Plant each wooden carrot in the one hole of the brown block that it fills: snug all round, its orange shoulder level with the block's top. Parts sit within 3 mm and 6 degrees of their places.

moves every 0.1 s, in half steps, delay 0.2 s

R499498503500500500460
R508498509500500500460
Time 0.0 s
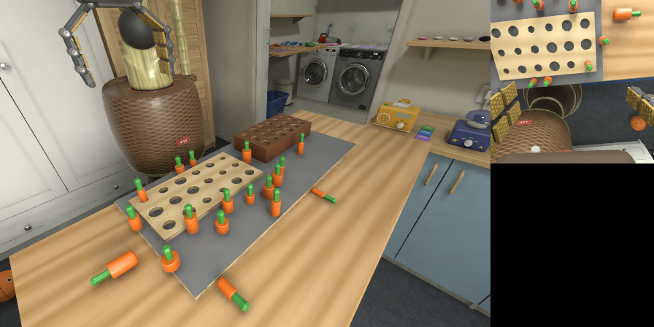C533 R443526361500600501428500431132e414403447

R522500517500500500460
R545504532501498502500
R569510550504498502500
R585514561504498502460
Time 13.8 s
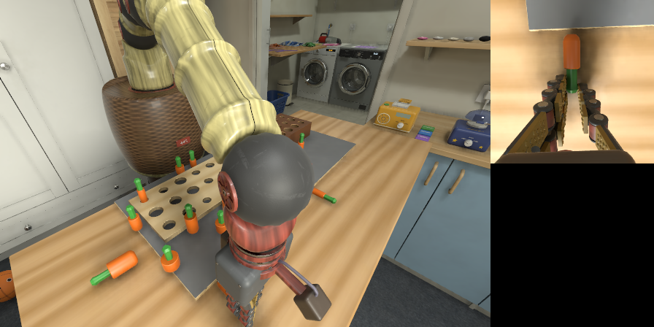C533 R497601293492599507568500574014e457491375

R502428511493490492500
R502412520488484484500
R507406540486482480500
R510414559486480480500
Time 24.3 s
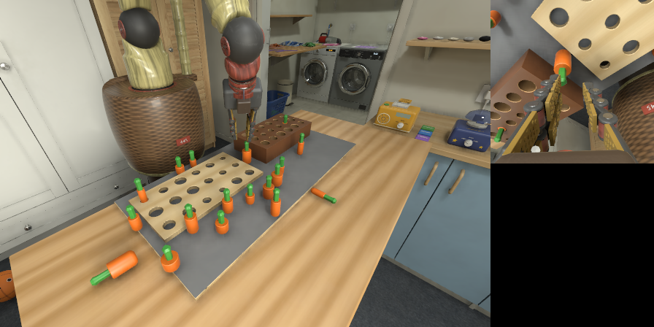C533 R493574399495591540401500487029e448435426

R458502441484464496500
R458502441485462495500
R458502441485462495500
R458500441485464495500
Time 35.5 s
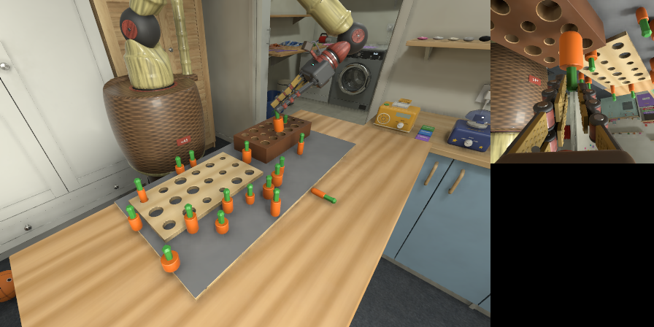C533 R527561425424564485520501402014e493458454

R534516549500508516500
R514520524501506509500
hold
R495502499
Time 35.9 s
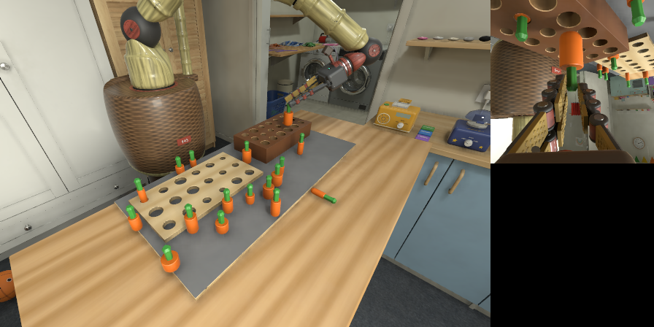C533 R538563439415552488514501401014e505476460

hold
hold
hold
hold
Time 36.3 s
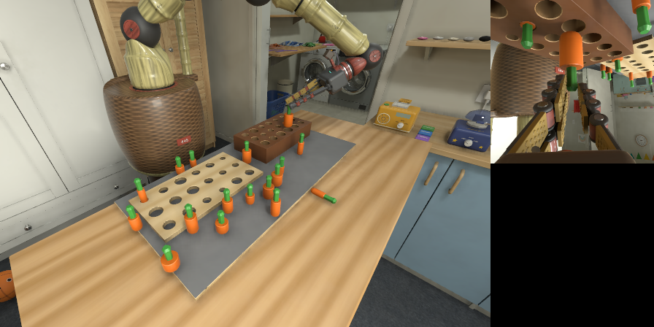C533 R539565440414550490512502401014e506478460

R496496498
R493496497
R493496497
hold
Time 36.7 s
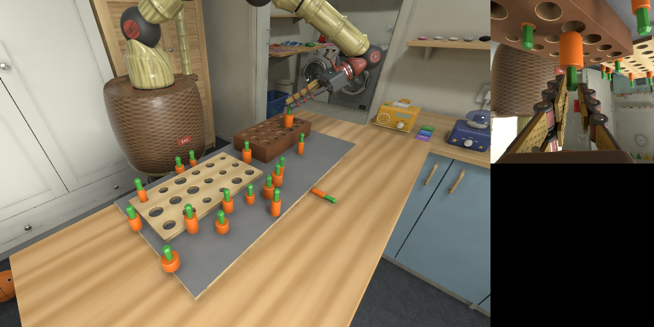C533 R539565440414550490512502401014e507479459

hold
hold
R497498499
R498500497
R500504496
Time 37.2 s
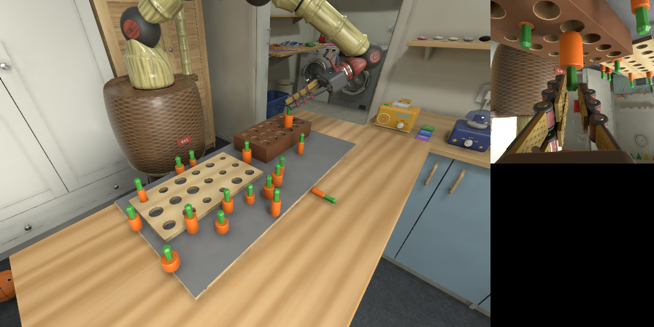C533 R539565440414550490512502401014e506479459

R498504497
R497504499
R496504500
R496506500
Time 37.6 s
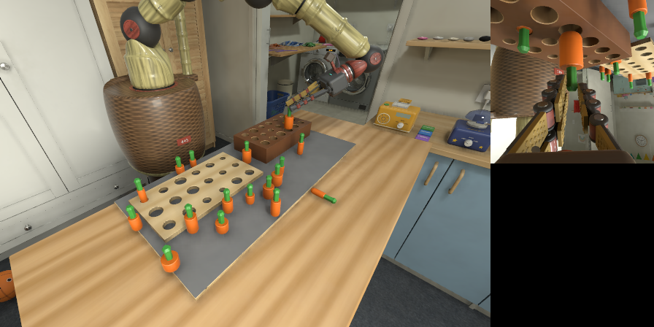C533 R539567439414550490512502401014e507480459

R496506500
R496508500
R498508501
R497508499
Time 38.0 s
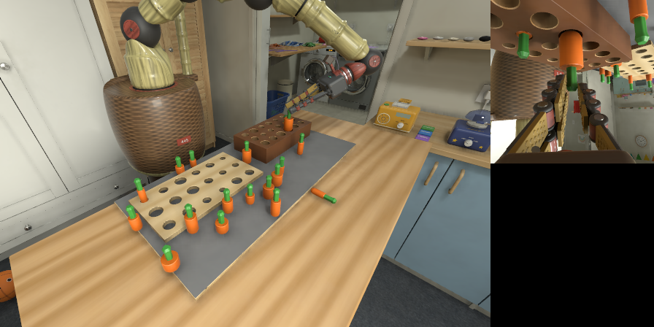C533 R539569439414550490512502401014e507481459

R496506500
R496506500
R496506500
R496508500
